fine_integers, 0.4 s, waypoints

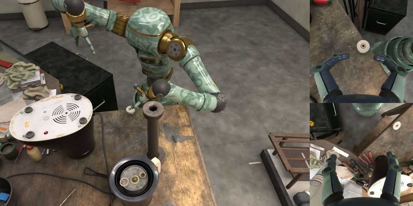R 352 -103 268, 0 0 -100, 0 100 0, 83, tips 0 -50 96, 0 49 97. L 332 125 84, 12 -66 -74, -98 -18 0, 37, tips 0 24 84, 0 -23 85. Camera 819 582 776, -56 -41 -72, -60 80 1
35249,-10266,26751,20,-31402,44,8320,0,-4952,9644,0,4900,9686,33223,12453,8426,19688,-16462,7534,3678,0,2427,8444,0,-2340,8477

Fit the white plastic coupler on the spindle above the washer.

35243,-10266,26750,12,-31401,48,8320,0,-4950,9645,0,4898,9687,33076,11123,6620,18605,-17388,7119,3688,0,2425,8445,0,-2334,8484
